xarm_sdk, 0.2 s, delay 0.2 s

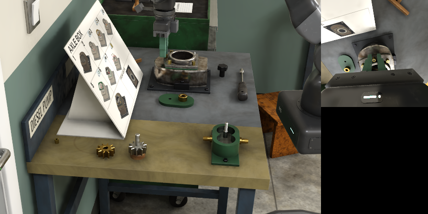R 532 -262 950, 0 0 -100, -30 -95 0, 15. Base. Camera 664 1306 1608, -7 -87 -48, -100 7 2
arm.set_servo_cartesian([532.3, -262.4, 950.0, -179.8, 0.2, -17.3])
arm.set_gripper_position(113)
base.move(0.0, 0.0, 0.0)

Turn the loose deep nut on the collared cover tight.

arm.set_servo_cartesian([534.2, -253.4, 948.4, -180.1, 0.2, -17.2])
arm.set_gripper_position(101)
base.move(0.0, -0.1, -0.1)
